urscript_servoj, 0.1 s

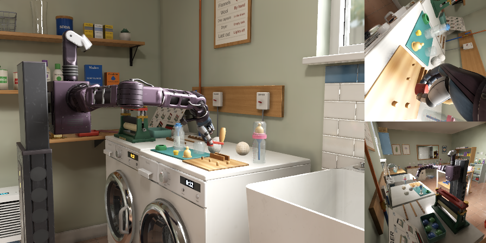R joints 113 81 -118 91 113 -47 -76, 505 -408 947, 40 -26 -88, 41 91 -9, 18, tips 13 24 104, 21 54 105, 5 54 105, -8 34 48, -18 35 44. Torso joints 616. Base. Camera -276 -1521 1157, 50 86 -9, 86 -51 0
servoj([1.9659, 1.4064, -2.0587, 1.5811, 1.9693, -0.8246, -1.3286])
rq_move(199)
set_thumb([0.013, 0.024, 0.104])
set_index([0.021, 0.054, 0.105])
set_middle([0.005, 0.054, 0.105])
set_ring([-0.008, 0.034, 0.048])
set_little([-0.018, 0.035, 0.044])
set_torso([0.616])
set_base([0.000, 0.000, 0.0000])

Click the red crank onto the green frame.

servoj([2.0792, 1.3278, -2.0650, 1.7725, 1.7269, -0.9592, -0.8435])
rq_move(245)
set_thumb([0.017, 0.054, 0.090])
set_index([0.018, 0.038, 0.099])
set_middle([0.004, 0.040, 0.099])
set_ring([-0.008, 0.035, 0.048])
set_torso([0.618])
set_base([0.000, 0.000, -0.0005])
